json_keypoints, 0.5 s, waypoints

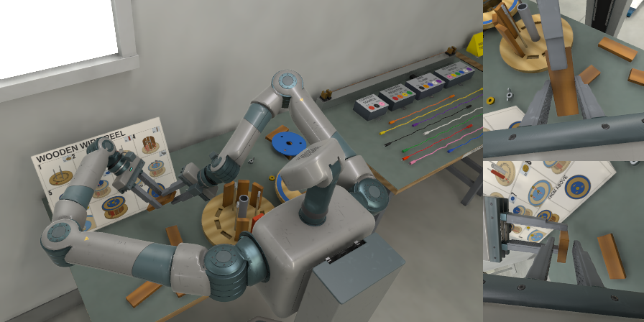R 501 188 1033, 49 50 -71, -50 -51 -70, 34. L 527 215 1005, -50 -50 -70, -71 70 0, 41. Base. Camera -363 559 2115, 57 -43 -69, -54 -84 8
{"right": {"points": [441.9, 127.8, 1118.8, 514.8, 201.3, 1052.3, 487.4, 173.7, 1014.1]}, "left": {"points": [587.3, 275.9, 1089.3, 505.6, 236.8, 1004.8, 549.0, 193.9, 1004.8]}, "base": [0.0, 0.0, 0.000]}

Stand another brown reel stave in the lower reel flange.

{"right": {"points": [440.8, 128.6, 1118.2, 506.1, 193.1, 1040.2, 495.7, 182.8, 1025.8]}, "left": {"points": [587.2, 276.4, 1089.4, 499.4, 243.3, 1005.0, 554.9, 188.4, 1004.9]}, "base": [-0.4, -0.5, 0.000]}
